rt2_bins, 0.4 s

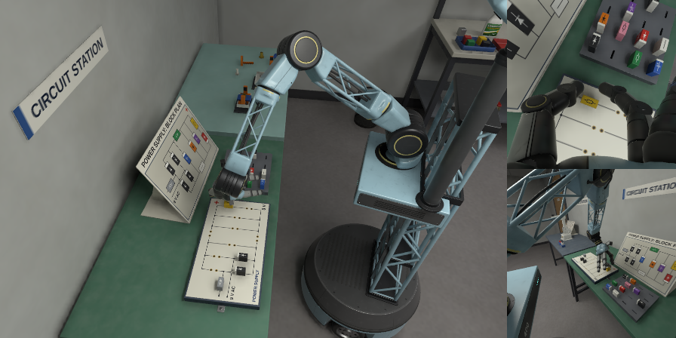R 646 281 81, 29 -52 -80, -84 -54 5, 24, tips 0 -25 176, 30 125 157, 0 22 178, -30 125 157. Camera 243 1141 1127, 23 -68 -70, -94 -35 2

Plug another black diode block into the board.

0 160 76 123 128 127 71 215 128 128 128 128 128 128 128 128 128 128 128 128
